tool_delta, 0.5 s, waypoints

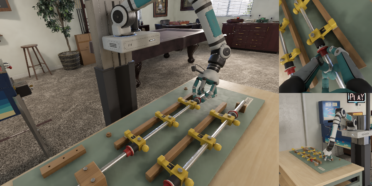R 282 398 663, -46 78 -42, 58 62 53, 39, tips 0 28 99, 18 -4 150, 16 22 109, -16 22 108, -18 -4 150. Base. Camera 452, -3 47 88, 100 6 0

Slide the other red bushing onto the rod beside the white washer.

R500496503499499499499t500500501i490500496m500500500r501499501l509501497
